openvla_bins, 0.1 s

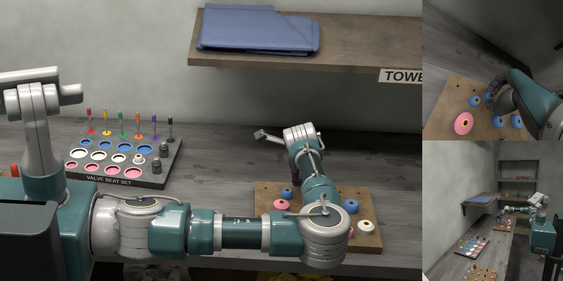R 226 97 1605, -1 81 58, 34 -54 77, 18, tips 15 29 124, 24 63 125, 6 63 125, -10 41 57, -22 40 51. Base. Camera 1058, 2 -83 -56

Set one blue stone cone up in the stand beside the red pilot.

110 123 132 128 124 125 10 128 128 128 128 128 128 128 128 128 128 128 128 128 128 128 128 128 128
